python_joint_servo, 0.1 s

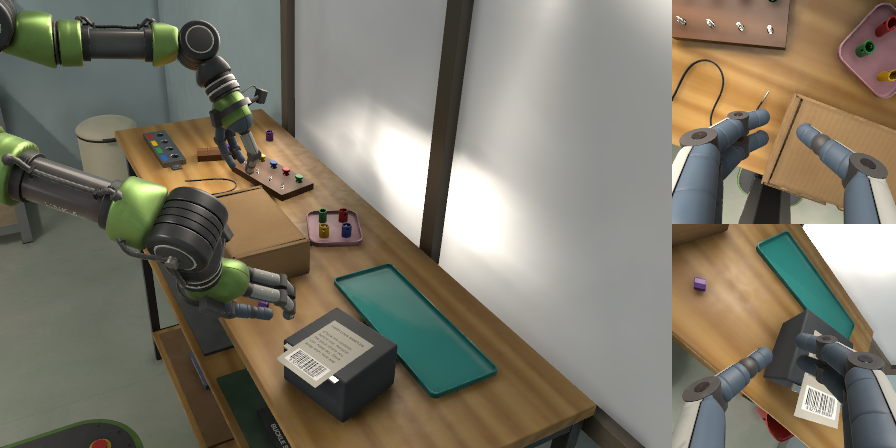R joints 37 -18 94 27 -82 -18, 398 -313 106, 74 5 -68, 57 -59 57, 22, tips 0 -20 146, 12 19 147, -12 19 146. L joints -10 0 85 33 -63 101, 512 108 127, 18 10 -98, 25 -97 -5, 26, tips 0 21 145, 12 -22 147, -12 -22 146. Torso joints 826. Base. Camera 117 -989 682, 42 75 -51, 88 -47 3
right.servo_j([0.645, -0.317, 1.635, 0.475, -1.437, -0.307])
right.gripper.move(0.022)
right.move_thumb(0.000, -0.020, 0.146)
right.move_index(0.012, 0.019, 0.147)
right.move_middle(-0.012, 0.019, 0.146)
left.servo_j([-0.174, 0.008, 1.487, 0.578, -1.106, 1.760])
left.gripper.move(0.026)
left.move_thumb(0.000, 0.021, 0.145)
left.move_index(0.012, -0.022, 0.147)
left.move_middle(-0.012, -0.022, 0.146)
torso.move(0.826)
base.move(0.000, 0.000, 0.000)

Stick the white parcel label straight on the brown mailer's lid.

right.servo_j([0.836, -0.319, 1.607, 0.418, -1.423, -0.694])
left.servo_j([-0.175, 0.007, 1.488, 0.578, -1.105, 1.760])
left.gripper.move(0.028)
left.move_thumb(0.000, 0.023, 0.146)
left.move_middle(-0.012, -0.022, 0.147)
